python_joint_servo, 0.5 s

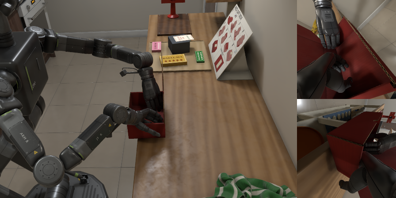R joints 44 37 -49 104 40 -54 -60, 570 -134 904, 80 -19 -58, 5 97 -25, 39, tips 15 20 124, 21 74 125, 4 74 125, -13 74 122, -28 76 109. L joints 68 24 -66 78 78 -66 -43, 552 45 892, 20 10 -97, -9 99 8, 29, tips 16 -31 122, 21 -77 125, 4 -72 125, -12 -76 122, -28 -78 109. Torso joints 301. Base. Camera 582 -1081 1746, -3 81 -58, 100 0 -5
right.servo_j([0.776, 0.643, -0.854, 1.818, 0.696, -0.947, -1.043])
right.gripper.move(0.039)
right.move_thumb(0.015, 0.020, 0.124)
right.move_index(0.021, 0.074, 0.125)
right.move_middle(0.004, 0.074, 0.125)
right.move_ring(-0.013, 0.074, 0.122)
right.move_little(-0.028, 0.076, 0.109)
left.servo_j([1.185, 0.424, -1.159, 1.367, 1.357, -1.146, -0.756])
left.gripper.move(0.029)
left.move_thumb(0.016, -0.031, 0.122)
left.move_index(0.021, -0.077, 0.125)
left.move_middle(0.004, -0.072, 0.125)
left.move_ring(-0.012, -0.076, 0.122)
left.move_little(-0.028, -0.078, 0.109)
torso.move(0.301)
base.move(0.000, 0.000, 0.000)

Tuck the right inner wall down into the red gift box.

right.servo_j([0.897, 0.553, -0.882, 1.537, 0.840, -0.857, -1.232])
right.gripper.move(0.038)
right.move_thumb(0.015, 0.020, 0.125)
right.move_middle(0.004, 0.074, 0.126)
right.move_ring(-0.013, 0.075, 0.122)
left.servo_j([1.251, 0.269, -1.124, 0.997, 1.415, -1.155, -0.974])
left.gripper.move(0.043)
left.move_thumb(0.015, -0.018, 0.125)
left.move_index(0.021, -0.075, 0.125)
left.move_middle(0.004, -0.076, 0.125)
